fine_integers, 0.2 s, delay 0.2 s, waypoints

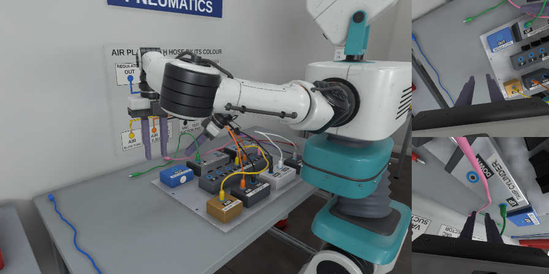R 574 163 58, 52 41 -74, -63 78 -1, 27. L 419 422 171, 0 0 -100, -28 -96 0, 35. Base. Camera -167 799 462, 67 -66 -33, -70 -71 1
57403,16278,5835,-8135,22932,3009,2661,41865,42153,17148,-31083,4467,-22,3459,0,0,0

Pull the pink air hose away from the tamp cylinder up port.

58603,17382,3864,-8130,22923,3014,2661,41884,42084,17153,-31054,4508,1,3459,-66,0,0
